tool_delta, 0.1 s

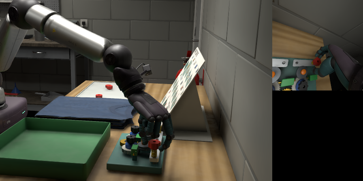R 53 332 798, -2 100 0, 82 2 -58, 39, tips 14 20 124, 24 74 125, 6 74 125, -10 40 61, -21 39 55. Base. Camera 412, 0 24 97, 100 -2 0

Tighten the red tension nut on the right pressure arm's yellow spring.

R498501498499500442499t500500500i500499500m500499500r500501504l500500502 B500500500
